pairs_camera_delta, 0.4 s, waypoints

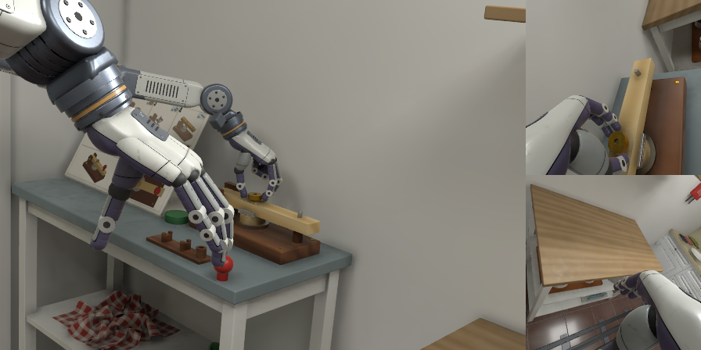R -102 67 718, -8 97 24, 100 8 3, 96, tips 15 -12 123, 21 106 124, 4 106 125, -13 107 122, -28 104 102. L -18 40 1595, -9 96 25, -99 -10 3, 31, tips 16 -24 124, 24 -71 125, 6 -70 125, -10 -43 56, -22 -42 51. Base. Camera 1409, 8 -97 -24

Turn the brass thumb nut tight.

R: position x=+1 y=+0 z=+0 | L: position x=+1 y=+1 z=-1 rotation rx=+2.7 ry=-34.3 rz=-8.9 grip=+3 thumb thumb_x=-1 thumb_y=+2 thumb_z=+0 index index_x=+0 index_y=-1 index_z=+0 middle middle_x=+0 middle_y=-1 middle_z=+0 ring ring_x=+0 ring_y=+1 ring_z=+4 little little_x=+0 little_y=+2 little_z=+5 | base forward=+0 left=+0 turn_left=+0.0
